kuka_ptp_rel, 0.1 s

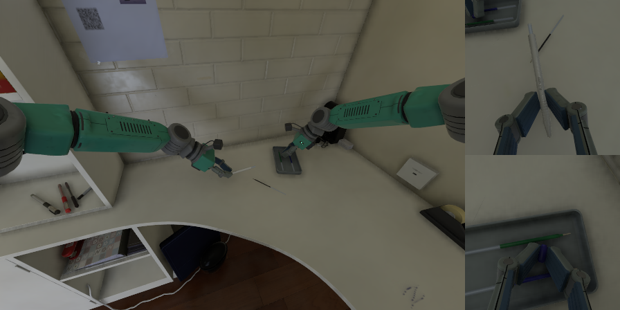R joints 103 39 41 67 -33 -38 123, 672 -368 22, 29 39 -87, 80 -61 0, 10. L joints 100 4 51 70 -9 -35 98, 564 -93 63, -8 -72 -69, -99 11 0, 9. Torso joints 204. Base. Camera 129 -20 499, 76 -15 -63, -20 -98 0

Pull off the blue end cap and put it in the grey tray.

R: GRIP(24.5)
L: GRIP(0.3)
